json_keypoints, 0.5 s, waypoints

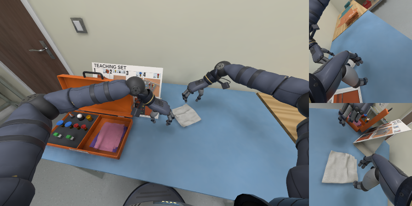R 572 -253 94, 0 0 -100, 7 100 0, 51, tips 15 14 124, 23 80 126, 6 80 125, -10 40 66, -22 39 59. L 414 -50 108, 0 0 -100, 12 99 0, 49, tips 15 -15 124, 24 -78 125, 6 -79 125, -10 -41 66, -21 -39 59. Base. Head -3 46. Camera 131 -4 532, 70 -4 -72, -5 -100 0
{"right": {"points": [571.9, -253.0, 213.9, 569.1, -288.8, 94.0, 574.2, -217.8, 93.8], "thumb": [15.0, 13.6, 124.2], "index": [23.5, 79.7, 125.7], "middle": [6.2, 79.7, 125.1], "ring": [-9.7, 40.4, 65.8], "little": [-21.5, 39.2, 59.5]}, "left": {"points": [414.8, -50.9, 227.5, 418.4, -16.1, 107.6, 410.3, -84.6, 107.4], "thumb": [14.8, -14.8, 124.3], "index": [23.8, -78.5, 125.5], "middle": [6.3, -79.0, 125.3], "ring": [-9.9, -40.5, 65.7], "little": [-21.0, -39.1, 59.2]}, "base": [0.0, 0.0, 0.000], "head": [-0.051, 0.800]}

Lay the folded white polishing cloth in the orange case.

{"right": {"points": [582.2, -237.5, 179.2, 591.9, -270.4, 59.0, 572.9, -203.0, 59.4], "thumb": [15.2, 13.7, 124.7], "index": [23.5, 79.4, 125.7], "middle": [6.2, 79.4, 125.1], "ring": [-9.8, 40.4, 65.9], "little": [-21.3, 39.2, 59.6]}, "left": {"points": [456.9, -239.9, 186.3, 447.4, -207.0, 66.2, 467.1, -273.4, 66.4], "thumb": [15.0, -14.9, 124.3], "index": [23.7, -78.6, 125.5], "middle": [6.3, -78.7, 125.3], "ring": [-10.0, -40.6, 65.8], "little": [-20.6, -39.1, 59.7]}}
